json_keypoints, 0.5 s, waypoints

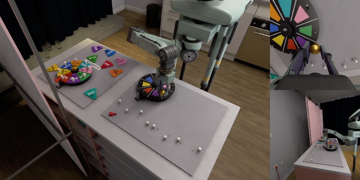R 586 32 110, 1 0 -100, 22 98 1, 32. Base. Camera 1235 345 855, -54 -43 -72, -61 79 -1
{"arm": {"points": [584.3, 32.0, 229.9, 580.1, 7.0, 109.8, 591.3, 57.6, 110.1]}, "base": [0.0, 0.0, 0.000]}

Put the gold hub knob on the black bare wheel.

{"arm": {"points": [519.7, -45.4, 233.9, 524.3, -54.1, 113.9, 514.8, -36.5, 114.0]}}
